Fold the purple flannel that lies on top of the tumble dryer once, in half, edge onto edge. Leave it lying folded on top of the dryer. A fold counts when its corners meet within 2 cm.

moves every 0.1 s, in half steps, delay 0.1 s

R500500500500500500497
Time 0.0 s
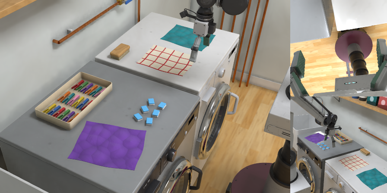C538 R561694569500600500548500588126e663568542

R491500489500496500500
R474502474500490500495
R450504451500482500500
R428506427500474500496
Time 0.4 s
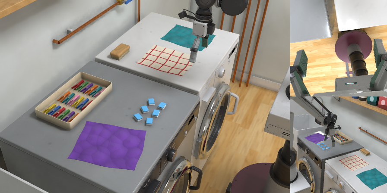C538 R560694568500600500547500589119e663568542

R411508412500466500500
R402508401500462500496
R400510398498460501500
R400510398498458501496
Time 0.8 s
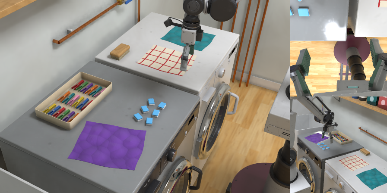C538 R547695556500600501531499595111e652569542

R400510398498458501500
R400512398498456501495
R400512398498454501500
R401514399498454501496
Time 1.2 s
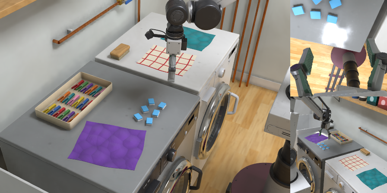C538 R529697537500600500505500600102e638573540

R403514403498452501500
R407516405500452500495
R409516408500452500500
R414518412498452501496
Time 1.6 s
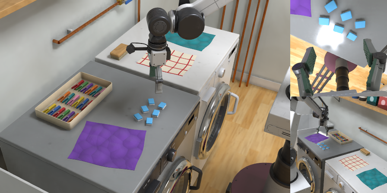C538 R513699521501600500479500598092e625578535

R417518418498452501500
R422518422498452501495
R426518424498452501500
R430518426499452503500
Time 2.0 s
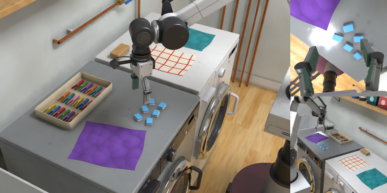C538 R500702508501600500453500588083e613586529

R434520433499452503500
R438520435501452502500
R441522440500452500500
R446522444500452500500
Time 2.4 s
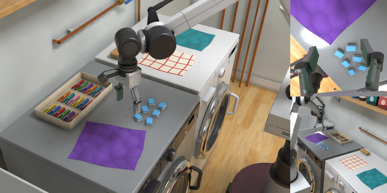C538 R489705497500600500431500573083e603593524

R449522449498454501500
R454522453498454501500
R456524457498452501500
R460524459500452500500
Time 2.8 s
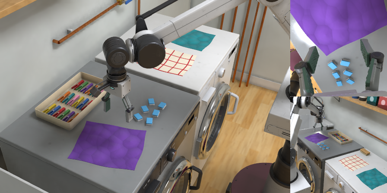C538 R481708489500600500415500552083e596601520

R467524466500456500500
R473520472500460500500
R480516480500468500500
R486514485498474501500
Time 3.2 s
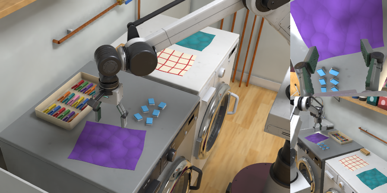C538 R476712483501600500405501530083e591607516

R491510489
R494506494499490503500
R496502498501496502500
R500500500
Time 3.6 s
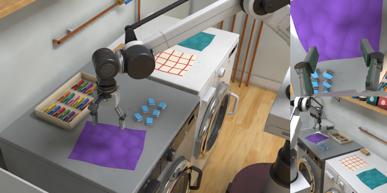C538 R474714482500600500402500521083e589610515

hold
hold
R501516502
R503534501
R504560502
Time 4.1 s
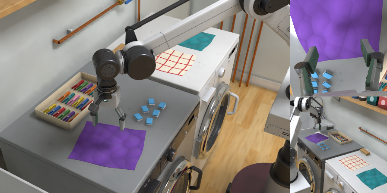C538 R474715482500600500402500521083e589610515

R504578502
R504582502
R504576502
R503560501
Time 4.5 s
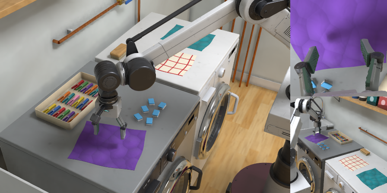C538 R475726482500600500402500521083e586613514

R501546502
R500528500
hold
hold
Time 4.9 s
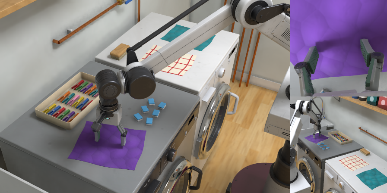C538 R475734482500600500402500521083e584617514

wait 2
R500502500
R500506500
R500508500
R500510500
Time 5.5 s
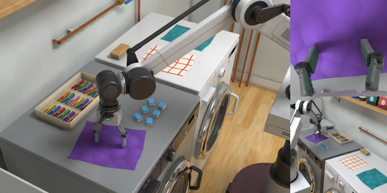C538 R475734482500600500402500521083e584617514

R500510500
R500510500
R500510500
R500508500
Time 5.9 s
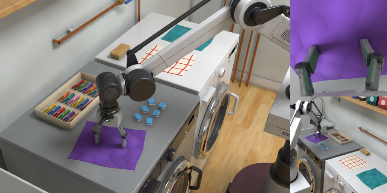C538 R475736482500600500402500521083e583618514

R500508500
R500500500500500500497
R500500500500500500508
hold
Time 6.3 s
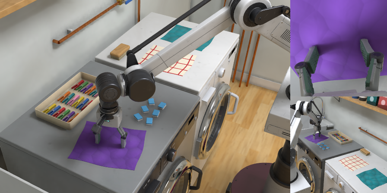C538 R475736482500600500402500521080e583619514

hold
hold
hold
R500502500
R500504500
R500506500500500500496
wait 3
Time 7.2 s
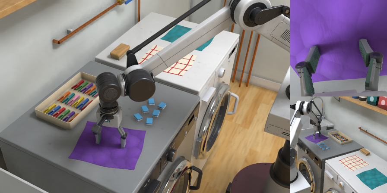C538 R475736482500600500402500521077e583619514

R498506501500500500496
R498504501
hold
R500506500
